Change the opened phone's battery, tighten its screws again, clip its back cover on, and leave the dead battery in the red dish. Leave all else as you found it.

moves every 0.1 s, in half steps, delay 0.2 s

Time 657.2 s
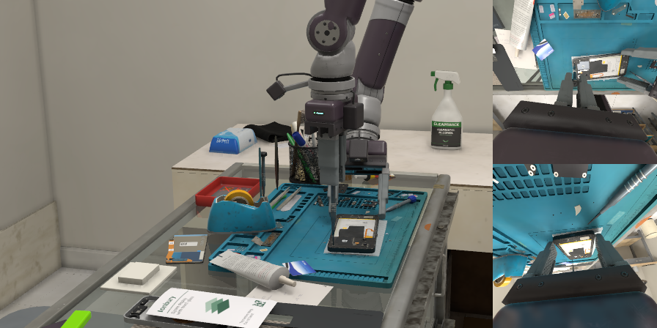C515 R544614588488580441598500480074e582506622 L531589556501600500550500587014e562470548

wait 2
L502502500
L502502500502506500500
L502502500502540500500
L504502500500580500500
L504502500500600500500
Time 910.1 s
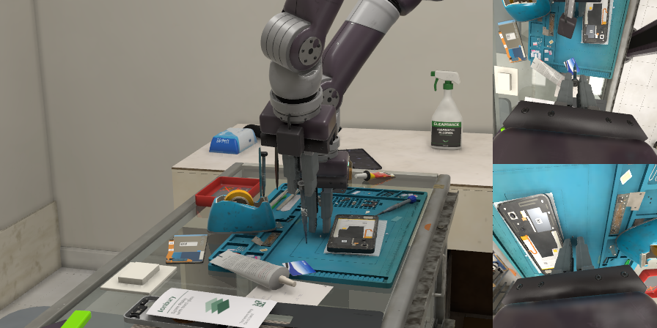C515 R527617577502600508402501521012e573512592 L517584532507594534593506464014e554475521

hold
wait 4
R500498502
hold
R500496502
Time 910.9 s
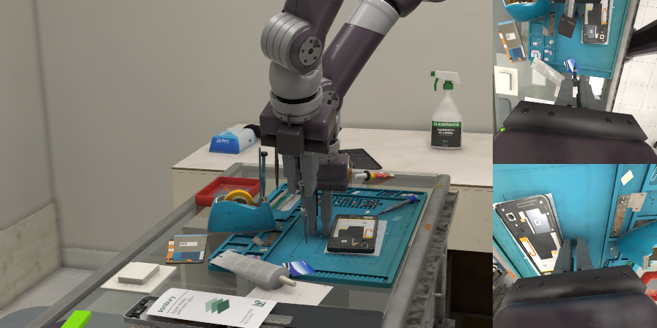C515 R527617576502600507402500521012e573512592 L517584532507594534593506464014e554475521

R500496502
R500496502
R500498502
R500498502
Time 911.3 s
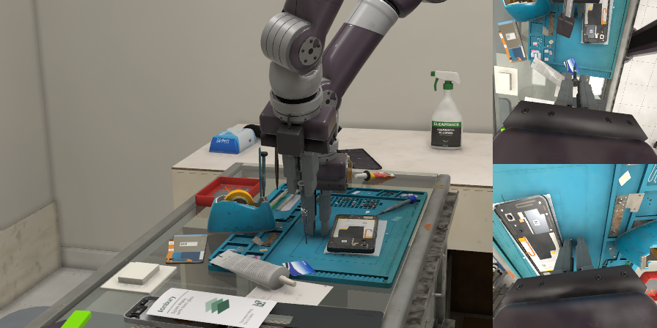C515 R526617577502600507402501521012e573513592 L517584532507594534593507464014e554475521

R500498502
R500498502
R500498502
R500498502
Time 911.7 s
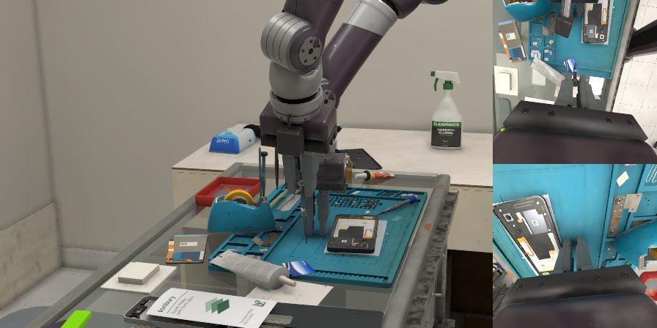C515 R525617577502600507402501521012e573513592 L517584532507594534593507464014e554475521

hold
R502498502
hold
hold
